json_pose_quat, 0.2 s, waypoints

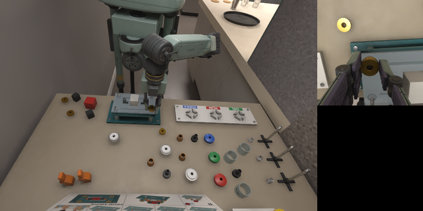R 500 153 99, 0 0 -100, 15 -99 0, 26. Base. Camera 929 219 571, -68 -6 -73, -19 98 9
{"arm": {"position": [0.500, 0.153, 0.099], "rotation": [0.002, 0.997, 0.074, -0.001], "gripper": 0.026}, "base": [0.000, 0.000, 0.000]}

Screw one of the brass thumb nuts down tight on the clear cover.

{"arm": {"position": [0.500, 0.154, 0.099], "rotation": [0.001, 0.991, -0.131, -0.001], "gripper": 0.021}}
